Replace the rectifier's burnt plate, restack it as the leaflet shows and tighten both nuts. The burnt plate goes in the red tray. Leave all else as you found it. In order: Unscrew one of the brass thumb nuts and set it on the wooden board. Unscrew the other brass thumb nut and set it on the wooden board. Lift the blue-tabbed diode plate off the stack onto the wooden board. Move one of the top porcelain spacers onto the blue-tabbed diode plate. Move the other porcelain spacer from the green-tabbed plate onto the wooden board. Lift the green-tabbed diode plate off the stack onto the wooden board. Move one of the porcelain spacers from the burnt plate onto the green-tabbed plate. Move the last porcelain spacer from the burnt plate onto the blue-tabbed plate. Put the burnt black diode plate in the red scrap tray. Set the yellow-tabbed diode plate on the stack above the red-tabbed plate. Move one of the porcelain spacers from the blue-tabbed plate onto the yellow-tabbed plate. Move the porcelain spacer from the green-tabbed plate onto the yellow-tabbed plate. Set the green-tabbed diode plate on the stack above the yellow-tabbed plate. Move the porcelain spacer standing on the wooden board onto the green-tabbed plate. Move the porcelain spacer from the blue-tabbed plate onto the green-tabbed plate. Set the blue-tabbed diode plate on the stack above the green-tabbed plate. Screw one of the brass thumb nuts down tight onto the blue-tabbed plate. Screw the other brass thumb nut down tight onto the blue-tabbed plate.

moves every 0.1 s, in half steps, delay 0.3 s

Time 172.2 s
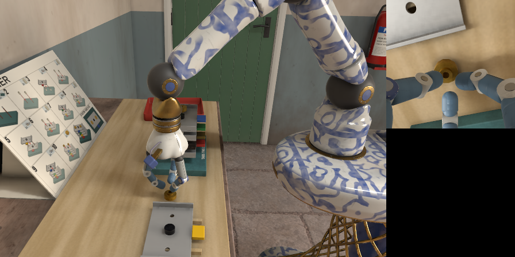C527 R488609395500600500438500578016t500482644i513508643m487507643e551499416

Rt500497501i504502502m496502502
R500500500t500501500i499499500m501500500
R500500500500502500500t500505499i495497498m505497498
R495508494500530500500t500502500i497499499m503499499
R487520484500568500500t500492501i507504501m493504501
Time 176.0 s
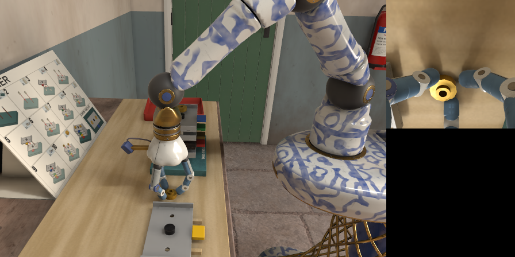C527 R487616395500600500551500586026t500478646i514508644m480514646e550503406

R500500500m503494499
Rt500504499
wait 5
Rt500505498i499499500m503493498
Rm504493498
Rt500506498i498499499m504492498
hold
hold
Ri499499499m505491497
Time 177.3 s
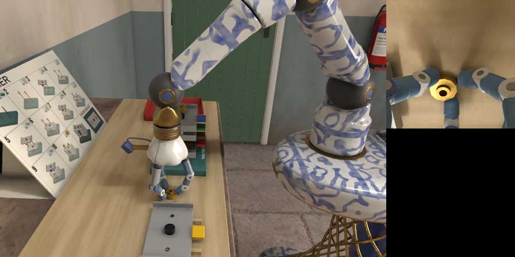C527 R487615395500600500551500586027t500478646i515508645m479513647e551503406

Ri499499500
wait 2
R500498500
R500494500
R500490500t500505498i501501500m504493498
R500488500t500504499i502502501m504495499
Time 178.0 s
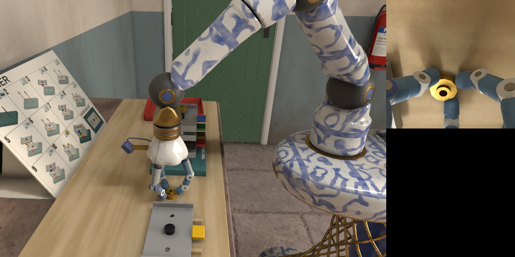C527 R487615395500600500551500586025t500478646i513507644m479513647e551503406

R500488500
R500486500i502501501m505495498
R500490500
hold
hold
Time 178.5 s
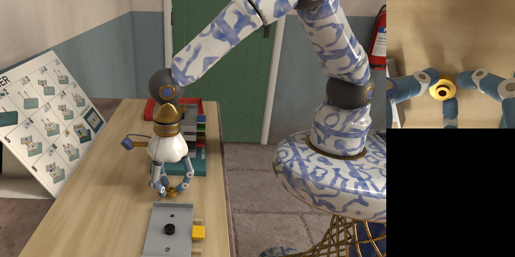C527 R487613395500600500551500586027t500478647i515509645m478512648e552502406

R504494505500486500500
R508490510500472500500
R508488513498468499500
R508486513498468499500
R508488513500468500500
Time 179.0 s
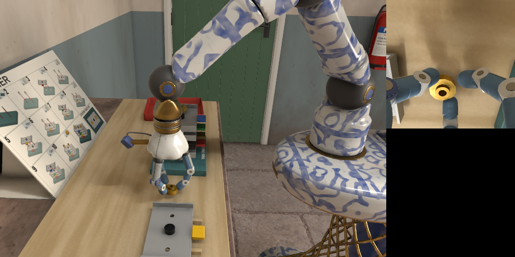C527 R488611396500600500542500591028t500478647i515509645m478512648e553500408

R509488511500468500500
R509488511500468500500
R508488513500466500500t500505498i499500500
R508488513500468500500m506494497
R509488511502470501500i498499499m507494497
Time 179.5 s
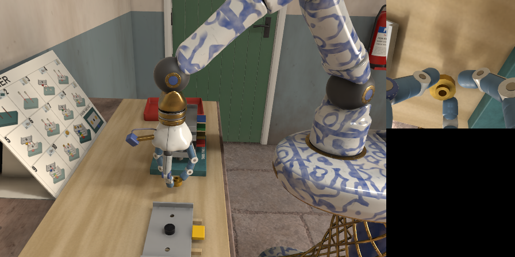C527 R490608399500600500513500599028t500478647i515509645m478512648e555497412

R507494507508482513500
R504500501514494526500
R505504496516500533500t500505498m507493497
R504504498516500533500t500506497m507493496
R504506498516500533500
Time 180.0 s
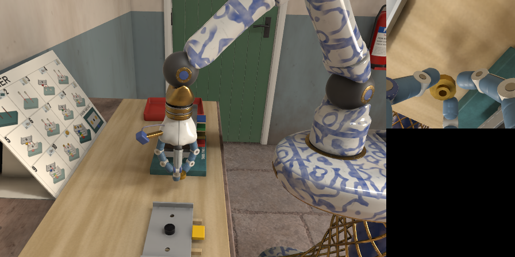C527 R492606402490599505492494600026t500478647i514508644m478513648e560493413

R504506498515500535500t500505498i499499500
R505506496515500535500
R504506498518502534500
R504508498518502534500
R504508498518500534500
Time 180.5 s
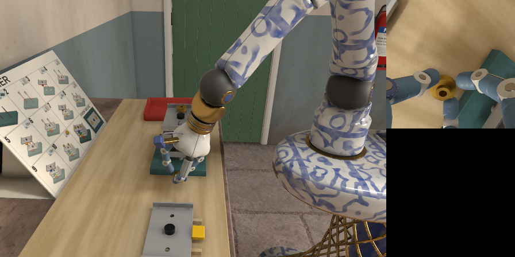C527 R492608402460590518496479598025t500478646i513508644m478513647e572493400

R503506499517500536500
R503504499517500536500
R501504498517500536500
R501506498517500536500
R502506501517502536500
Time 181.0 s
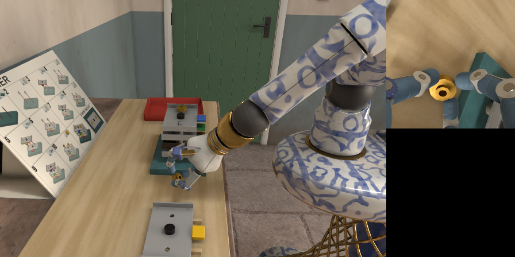C527 R492609402436570531506464593025t500478646i513507644m479513647e591511370

R502506501517502536500
R500508500517500536500m506492497
R501506498516500533500
R502504501511500520500
hold
